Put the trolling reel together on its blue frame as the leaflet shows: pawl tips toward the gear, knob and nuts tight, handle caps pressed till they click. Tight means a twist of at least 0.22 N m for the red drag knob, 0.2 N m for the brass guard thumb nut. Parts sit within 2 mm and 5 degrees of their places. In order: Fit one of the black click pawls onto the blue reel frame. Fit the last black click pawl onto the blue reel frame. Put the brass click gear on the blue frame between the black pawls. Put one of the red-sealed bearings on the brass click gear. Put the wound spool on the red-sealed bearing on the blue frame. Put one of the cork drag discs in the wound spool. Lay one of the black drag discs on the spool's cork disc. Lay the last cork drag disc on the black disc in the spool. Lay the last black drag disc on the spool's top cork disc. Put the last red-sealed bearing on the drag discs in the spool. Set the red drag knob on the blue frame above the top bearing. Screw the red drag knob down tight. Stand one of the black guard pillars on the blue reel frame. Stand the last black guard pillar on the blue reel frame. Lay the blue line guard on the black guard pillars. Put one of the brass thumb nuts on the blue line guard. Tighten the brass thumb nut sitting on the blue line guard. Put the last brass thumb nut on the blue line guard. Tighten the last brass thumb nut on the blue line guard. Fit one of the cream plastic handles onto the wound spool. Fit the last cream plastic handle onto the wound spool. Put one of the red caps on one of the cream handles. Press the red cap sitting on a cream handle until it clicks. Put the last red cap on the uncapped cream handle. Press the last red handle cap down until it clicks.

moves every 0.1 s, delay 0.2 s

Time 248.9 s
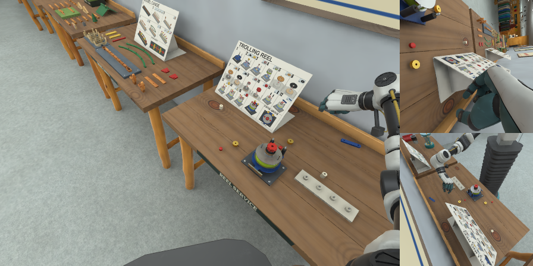C549 R624629389520582554406500534011t515529624i515565625m506543574r490540566l479539559e602589286

B502497496
B509487486
B518474473
B526463462
B529458458
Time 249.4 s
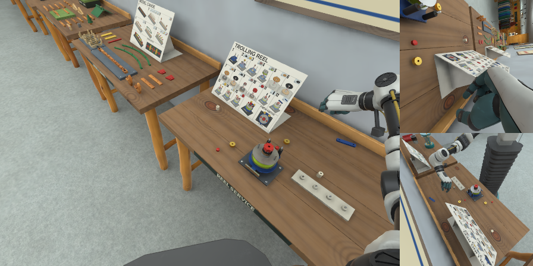C549 R626628389520581554406500534011t515529624i515565625m506543574r490540566l479539559e605589289

B528459459
B523466465
B514479477
hold
hold
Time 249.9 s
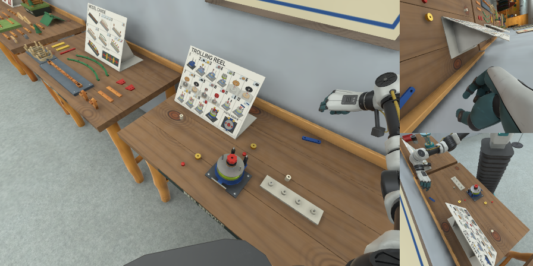C550 R623631388519582553406499534011t515529624i515565625m506543574r490540566l479539559e598588283

hold
hold
hold
hold
hold
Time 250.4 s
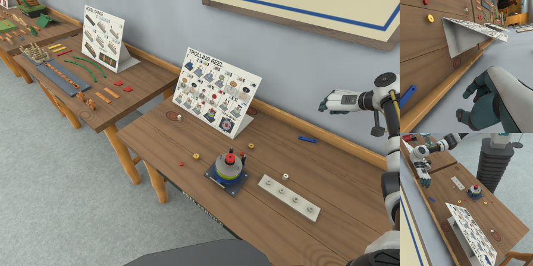C549 R625629389520582554406500534011t515529624i515565625m506543574r490540566l479539559e603589287

hold
hold
hold
hold
R499501499
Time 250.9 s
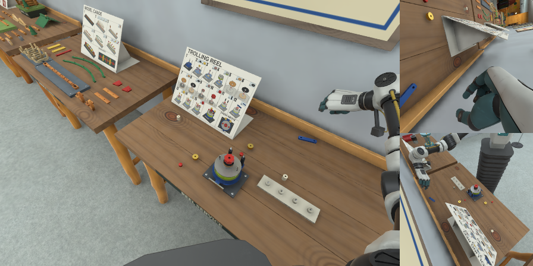C549 R624629389520582554406500534011t515529624i515565625m506543574r490540566l479539559e603589286

R499506499e499506503
R499513499e499514502
R498521498e499522502
R498525498e499524502
R499524499e499523502
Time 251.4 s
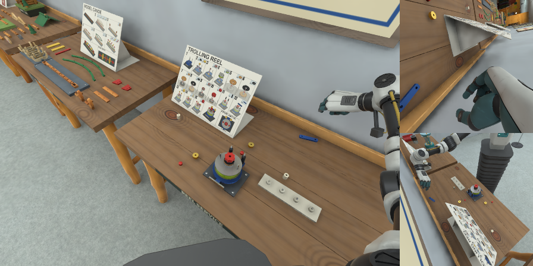C549 R625631388520582554406500534011t515529624i515565625m506543574r490540566l479539559e602588286

R499523499e499523503
R498520499e501522502
R498518498e501521501
R499518498e501520501
R499518498e501520501
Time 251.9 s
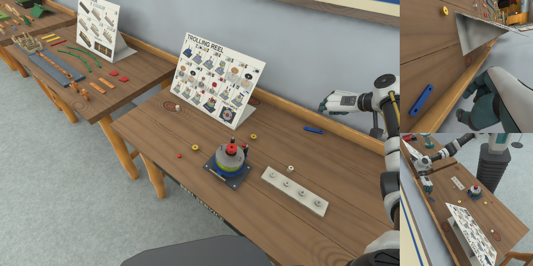C550 R625632387519582554406500534011t515529624i515565625m506543574r490540566l479539559e603589284

R499517498e502520501
R499517498e502520501
R499517498500500500500e502520501
R499517498e502520501
R499513499e503519500
